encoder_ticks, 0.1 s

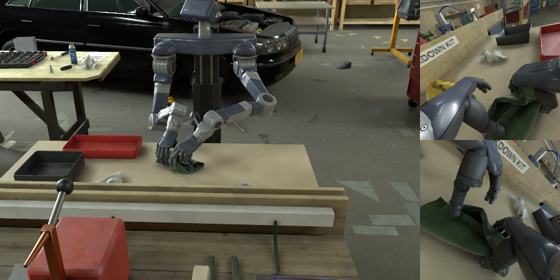R joints 17 19 -44 104 -15 -93 47, 483 -138 838, 0 0 -100, 92 -40 0, 49, tips 15 14 124, 21 79 125, 4 78 125, -13 73 122, -28 74 109. L joints 15 68 -80 64 86 -48 -2, 560 -78 880, -20 -26 -94, -68 73 -6, 86, tips 15 4 125, 24 -97 125, 6 -97 125, -10 -40 66, -21 -39 60. Torso joints 561. Base. Camera 2179 155 1744, -90 -6 -43, -6 100 -1
2241,2259,1550,3232,1872,986,2588,49,15,14,124,21,79,125,4,78,125,-13,73,122,-28,74,109,2222,2819,1133,2777,3026,1500,2030,86,15,4,125,24,-97,125,6,-97,125,-10,-40,66,-21,-39,60,561,0,0,2048

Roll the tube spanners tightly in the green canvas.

2241,2259,1550,3232,1873,986,2588,46,15,16,124,21,77,124,4,77,125,-13,73,122,-28,75,109,2185,2849,1121,2743,3015,1458,2067,86,15,4,125,24,-97,125,6,-97,125,-10,-40,66,-21,-39,60,561,0,0,2048
